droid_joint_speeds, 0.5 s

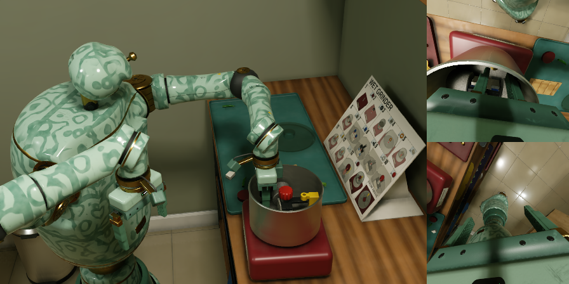R joints 161 55 -122 132 162 -104 116, 312 -229 327, 1 0 -100, -29 -96 0, 110. L joints 101 27 -89 95 130 -113 -52, 491 100 178, -1 1 -100, -38 93 1, 35. Torso joints 322. Base. Camera 767 -914 1091, -31 76 -57, 94 34 -6

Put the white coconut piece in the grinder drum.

[0.00, -0.01, 0.00, 0.00, 0.00, 0.00, 0.00, 0.00, 0.45, 0.23, -0.05, 0.18, 0.52, -0.18, 0.30, 0.49, 0.000, 0.000, 0.000, 0.000]
